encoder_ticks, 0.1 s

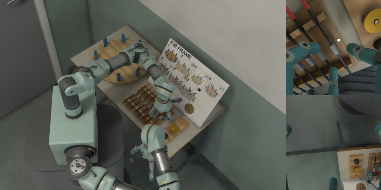R joints 93 35 -71 136 -119 129 147, 327 -132 225, 0 0 -100, 0 100 0, 142, tips 0 -82 147, 71 41 147, -71 41 147. L joints 71 43 -78 117 -142 117 -20, 431 190 62, 0 0 -100, 60 -80 0, 51, tips 0 34 146, 29 -17 146, -29 -16 146. Torso joints 324. Base. Camera 189 -698 1592, 9 55 -83, 100 -9 4
3107,2443,1240,3590,690,3511,3721,142,0,-82,147,71,41,147,-71,41,147,2860,2539,1158,3381,435,3376,1822,51,0,34,146,29,-17,146,-29,-16,146,324,0,0,2048

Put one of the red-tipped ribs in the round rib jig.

3107,2443,1240,3590,690,3511,3721,142,0,-82,147,71,41,147,-71,41,147,2856,2539,1158,3381,433,3373,1823,48,0,31,146,26,-15,146,-26,-15,146,324,0,0,2048
